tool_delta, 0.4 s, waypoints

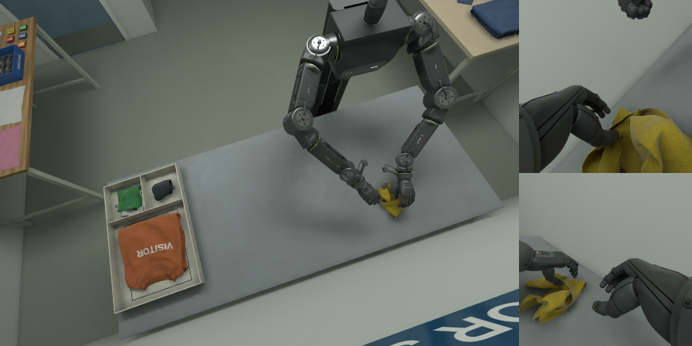R 441 1047 274, 48 88 0, 50 -27 -82, 24, tips 13 21 105, 18 58 105, 3 58 105, -11 58 102, -23 60 92. L 586 1136 261, 0 86 -51, 0 51 86, 31, tips 12 -18 105, 17 -61 105, 4 -61 105, -11 -61 102, -23 -63 91. Base. Camera 1187, -6 93 35, 100 7 0

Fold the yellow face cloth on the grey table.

R500500500500500500501t500500500i501501500r500499500l500500500 L499491502t500500500m500500500r500500500l500500500 B500500500
